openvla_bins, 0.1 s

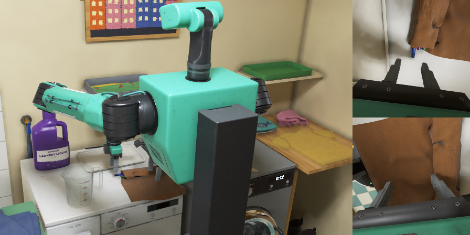R -99 248 1878, -13 93 34, -38 -36 85, 86. L -282 220 1909, -7 90 43, 37 42 -83, 45. Base. Camera 991, 5 -93 -38

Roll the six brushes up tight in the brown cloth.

128 130 129 128 128 128 199 127 130 128 128 128 128 86 128 128 128
